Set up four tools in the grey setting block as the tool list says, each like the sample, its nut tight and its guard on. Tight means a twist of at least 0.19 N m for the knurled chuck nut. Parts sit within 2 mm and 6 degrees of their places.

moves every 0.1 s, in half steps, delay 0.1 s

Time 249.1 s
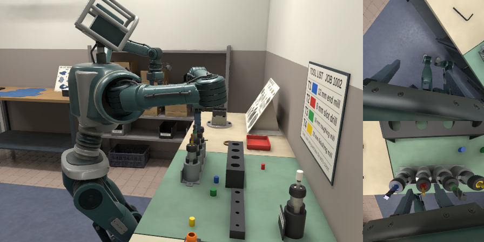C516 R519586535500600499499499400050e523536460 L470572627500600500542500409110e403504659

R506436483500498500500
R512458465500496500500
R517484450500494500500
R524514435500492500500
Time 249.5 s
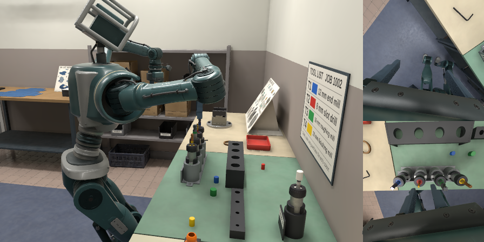C516 R521574530500600500501500400035e521531457 L470572627500600500542499409110e403504659

R528538423498492501500
R528554418498492501500
R529562420500492500500
R528568425500492500500
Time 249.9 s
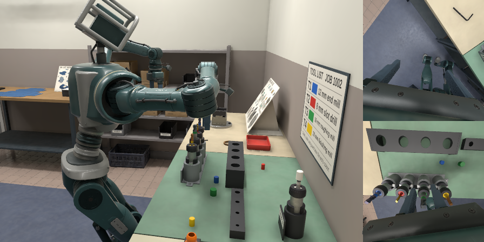C516 R526583513499600499508499400035e513538442 L470572627500600500542499409110e403504659

R525574429500492500500
R523580437499494498500
R520584444499496498500
R517588458500496500500
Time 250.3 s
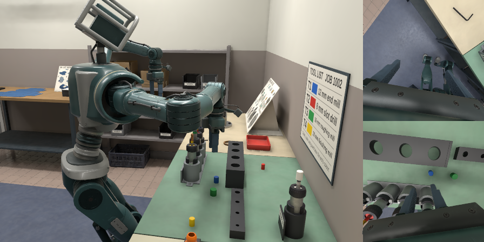C516 R531600498499600499513499401035e502545431 L470572627500600500542499409110e403504659

R512586470500496500500
R506570483
R502548492
R502524499
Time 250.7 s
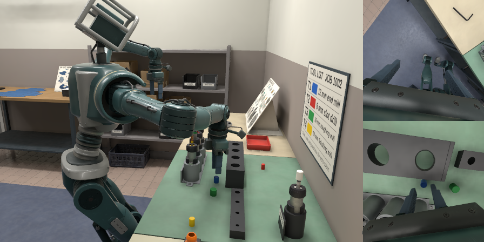C516 R533617492499600499515499401035e498548428 L470572627500600500542500409110e403504659

hold
hold
R498500501
R500502500
R500516500e504496500
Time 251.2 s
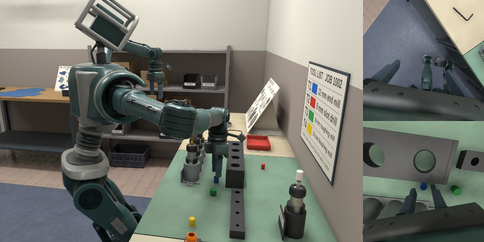C516 R534619492499600499515499401035e499549428 L470572627500600500542500409110e403504659

R500528500e506500506
R500530500e505504504
R498526501e508502505
R498514501
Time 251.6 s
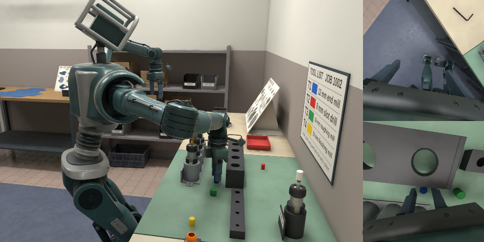C516 R534624492499600499515499401035e500549429 L470572627500600500542500409110e403504659

hold
hold
R502500499500500500465
hold
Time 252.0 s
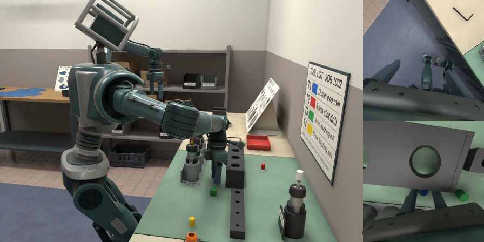C516 R533625492499600499515499401035e500549429 L470572627500600500542500409110e403504659

hold
hold
hold
hold
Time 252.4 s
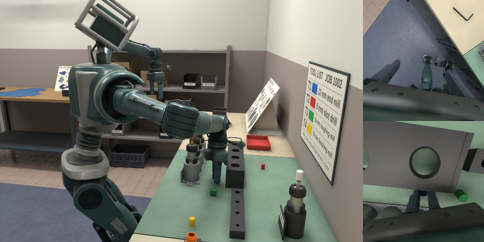C516 R534625492499600499515499401018e500549429 L470572627500600500542500409110e403504659

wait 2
R499474503
R498444508
R495422519
R493412535
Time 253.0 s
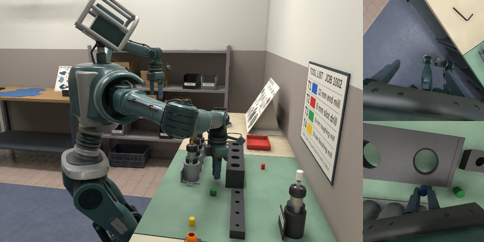C516 R533620493500600499515499401017e499548428 L470572627500600500542500409110e403504659

R489412553
R488416565
R485422576
R482428583
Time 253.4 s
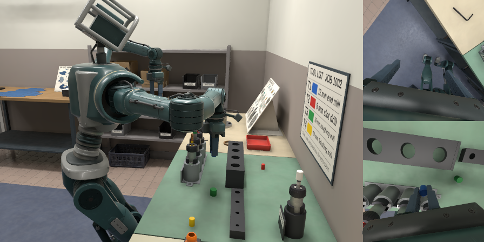C516 R532601504500600499515499401017e505545434 L470572627500600500542500409110e403504659

R482436587e555466570
R482442592e552460581
R482444595
R482446595
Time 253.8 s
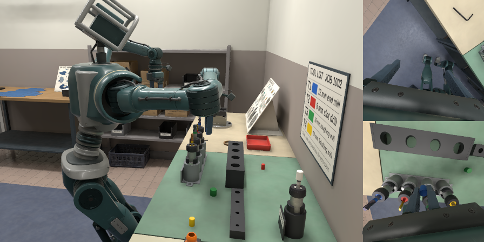C516 R528586523500600499515499401017e518537449 L470572627500600500542500409110e403504659

R483450596
R483458596
R485474584
R488492565
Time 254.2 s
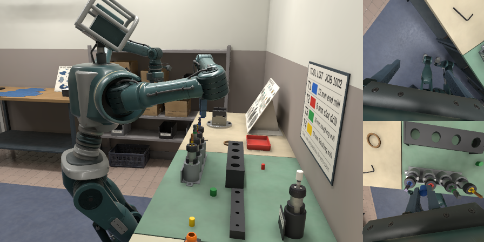C516 R524575544500600499515499401017e526530470 L470572627500600500542500409110e403504659

R492512537
R498524515
R499518503
R500508500
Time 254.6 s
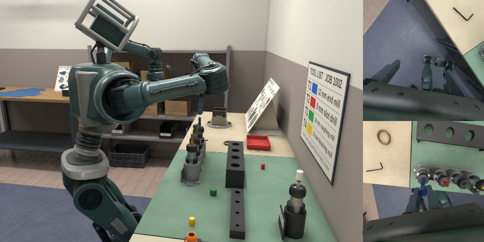C516 R522576553500600499515499401017e527530479 L470572627500600500542500409110e403504659

hold
hold
hold
R500502500
R500504500
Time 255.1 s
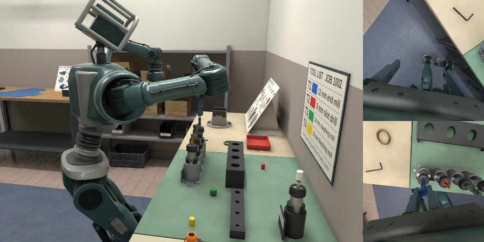C516 R522577553500600499515499401017e527530479 L470572627500600500542500409110e403504659

R500508500
R500510500
R500512500
R500512500
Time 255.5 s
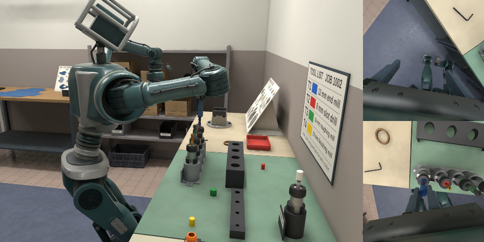C516 R522579553500600499515499401017e528531479 L470572627500600500542500409110e403504659

R500512500
R500510500
R500510500
R500512500
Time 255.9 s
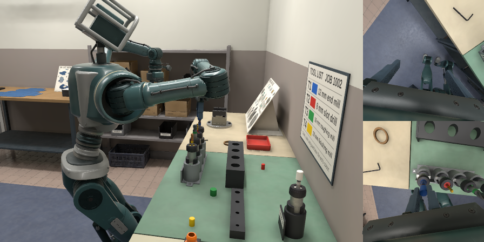C516 R522582553500600499515499401017e528532479 L470572627500600500542500409110e403504659

R500512500
R500510500
R500506500
hold
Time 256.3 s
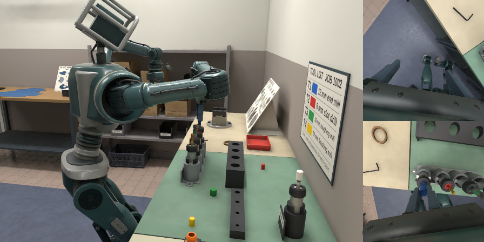C516 R522584553500600499515499401017e528533479 L470572627500600500542500409110e403504659

hold
R499502498500500500515
R499502498500500500511
R500500500
hold
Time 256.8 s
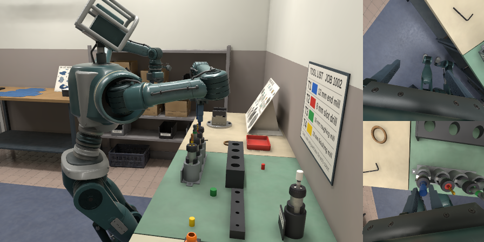C516 R522584553500600499515499401029e528534479 L470572627500600500542500409110e403504659

hold
hold
R500478500
R503460498e495472499
R514460492e494476494
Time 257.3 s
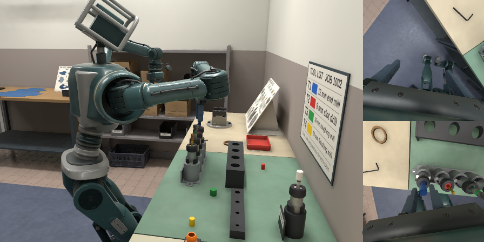C516 R522584553500600499515499401028e528533479 L470572627500600500542500409110e403504659

R530472484
R554494473
R574512463500500500503
R584528457
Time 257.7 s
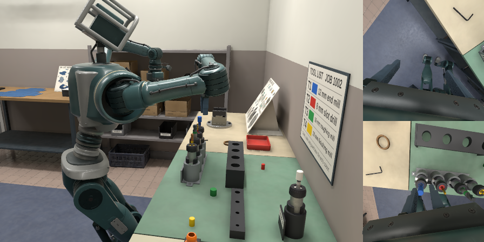C516 R529577550500600499515499401028e527530475 L470572627500600500542500409110e403504659

R587536455
R587542455
R586544456
R581546456
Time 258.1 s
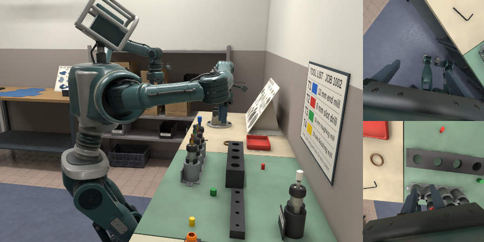C516 R547584540499600499515499401031e526536469 L470572627500600500542500409110e403504659

R582548458
R582552458
R580556459
R577558461
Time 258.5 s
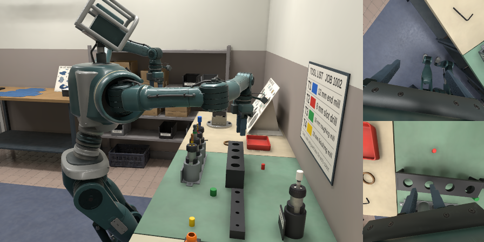C516 R565595530499600499515499401031e526541467 L470572627500600500542500409110e403504659

R572562464
R563570469
R552574474
R531562486
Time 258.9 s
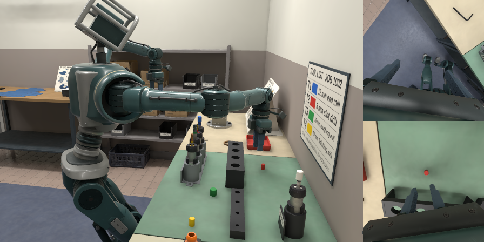C516 R581608522499600499515499401031e527547470 L470572627500600500542500409110e403504659

R514546496
R504524502
hold
hold
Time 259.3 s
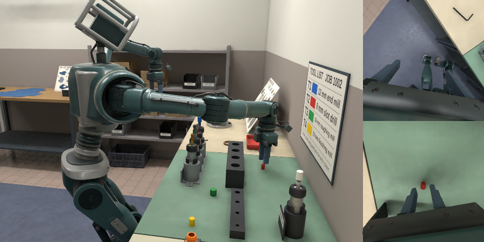C516 R585619520499600499515499401031e528552473 L470572627500600500542500409110e403504659

hold
hold
hold
R500516500
R500530500
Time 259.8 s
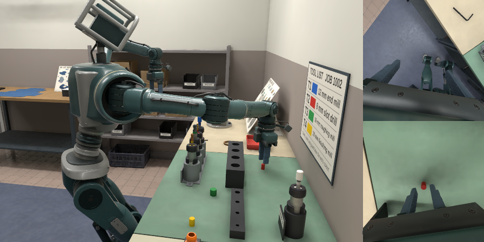C516 R585619520500600499515499401031e528552473 L470572627500600500542500409110e403504659

R499532498
R502524499
R500514500
hold
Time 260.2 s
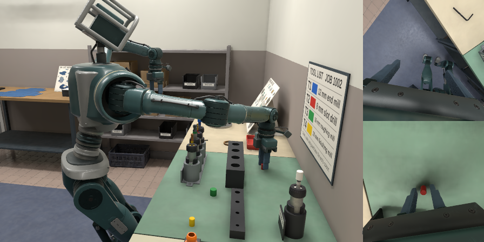C516 R585625520500600499515499401031e528555474 L470572627500600500542500409110e403504659

hold
R500500500500500500469
hold
hold
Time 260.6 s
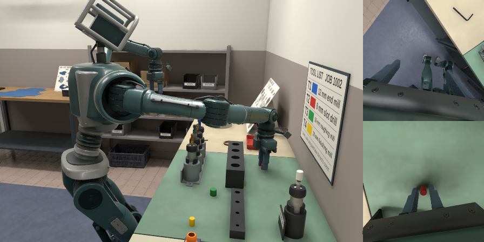C516 R585625520500600499515499401022e528555474 L470572627500600500542500409110e403504659

hold
hold
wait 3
R497478499e501482495
R489454502
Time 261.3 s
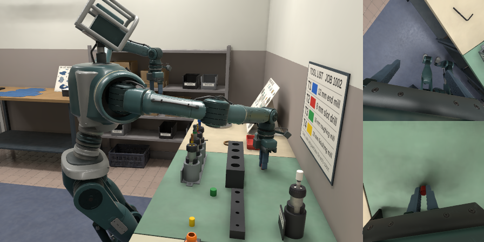C516 R585625520500600499515499401013e528555474 L470572627500600500542500409110e403504659

R473434505
R455426510
R440426512
R428430515
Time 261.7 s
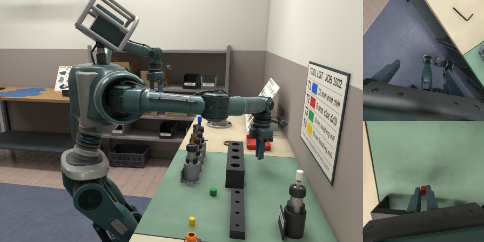C516 R579613521500600499515499401013e527548468 L470572627500600500542500409110e403504659

R421434516
R420438517
R418444518
R416446520
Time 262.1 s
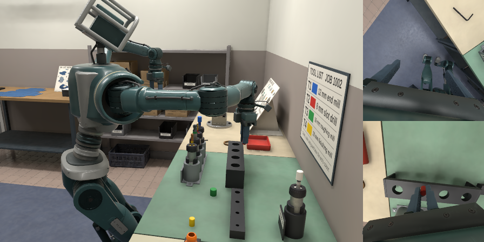C516 R563598525500600499515499401013e524542461 L470572627500600500542500409110e403504659

R415446518
R413448519
R413450519
R412452520e498470504
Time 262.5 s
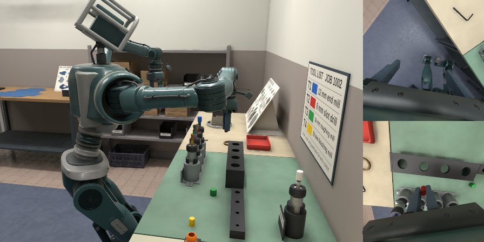C516 R545586529500600499515499401013e522538458 L470572627500600500542500409110e403504659

R412456520
R414464521
R429480517
R447494513
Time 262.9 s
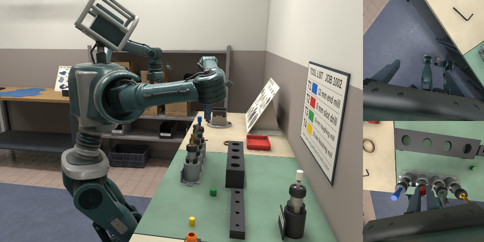C516 R526577533500600499515499401013e522532459 L470572627500600500542500409110e403504659

R469512507
R486522504
R497518502
hold
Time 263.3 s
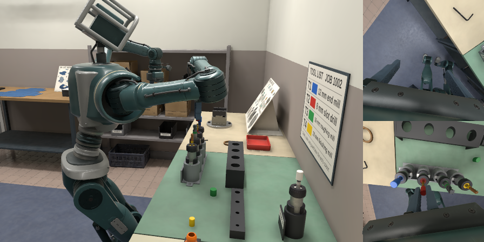C516 R519578535500600499515499401013e523532461 L470572627500600500542500409110e403504659

hold
R500500500
hold
R502502499
R502506499
R500510500
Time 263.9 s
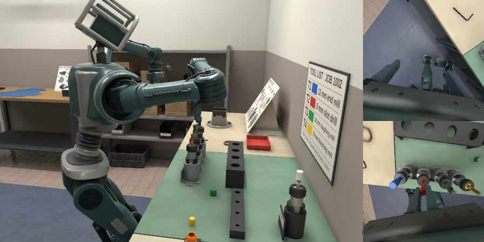C516 R519579535500600499515499401013e523532461 L470572627500600500542500409110e403504659

R500510500
R500510500
R500512500
R500512500
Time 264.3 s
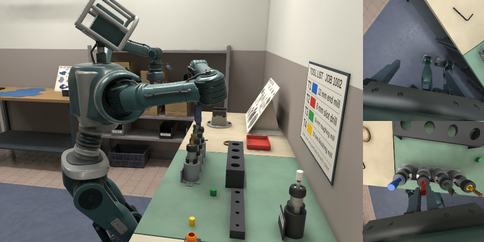C516 R519581535500600499515499401013e523533461 L470572627500600500542500409110e403504659

R500510500
R498510501
R498512501
R500512500
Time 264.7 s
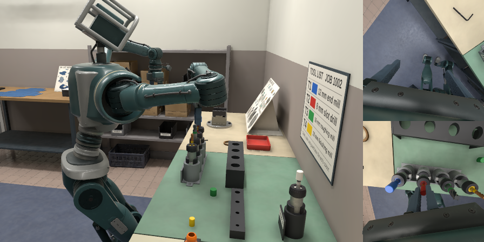C516 R519584535500600499515499401013e523534460 L470572627500600500542500409110e403504659

R500512500
hold
hold
R500502500500500500514
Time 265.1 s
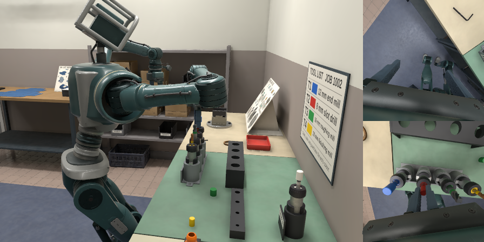C516 R519586535500600499515499401013e523535461 L470572627500600500542500409110e403504659

R500500500500500500511
hold
R500500500
hold
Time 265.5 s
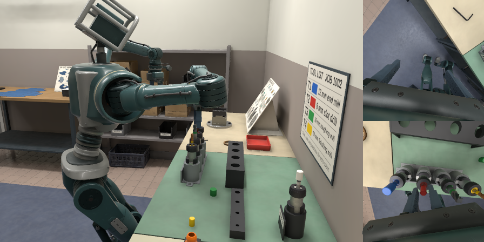C516 R519586535500600499515499401024e523535461 L470572627500600500542500409110e403504659

hold
R499478498
R500456496
R503452482
R506460464500500500515
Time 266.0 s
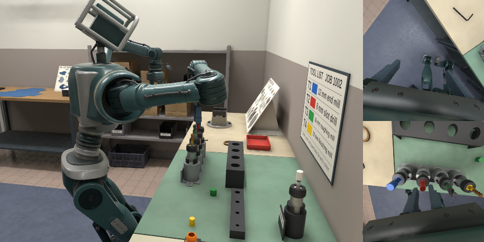C516 R519580534500600499515499401024e523534460 L470572627500600500542500409110e403504659

R510472438
R513482416
R515494403
R515502400
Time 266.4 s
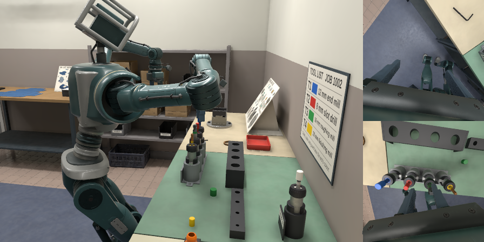C516 R521575519500600500515500401039e517534448 L470572627500600500542499409110e403504659

R515508400
R515514400
R515522403
R514530406
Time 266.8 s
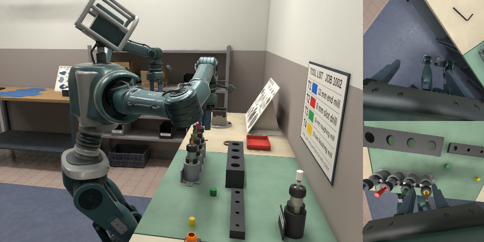C516 R524577498499600500515500401039e502540431 L470572627500600500542499409110e403504659

R513544413
R512554423
R512562437
R509568448
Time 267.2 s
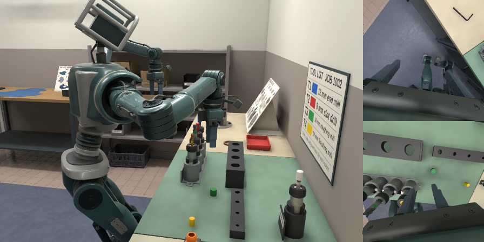C516 R527587479499600500515500401039e486546420 L470572627500600500542499409110e403504659

R507578461e463514485 Le498500501
R505584469499500498500
R506588478
R503588486
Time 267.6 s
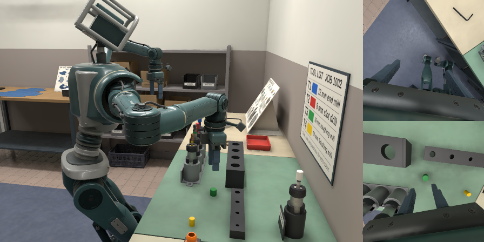C516 R528605471499600499515499401039e477548417 L470572627500600500542499409110e403504659

R501570495
R499548498
R500524500
hold
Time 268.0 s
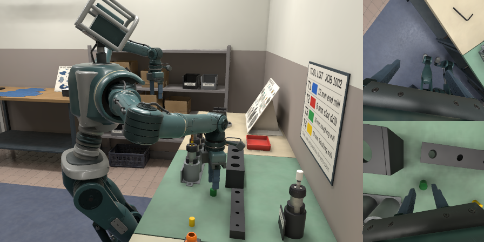C516 R528619470499600499515499401039e478548417 L470572627500600500542500409110e403504659

hold
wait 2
R500516500
R500530500
R500532500
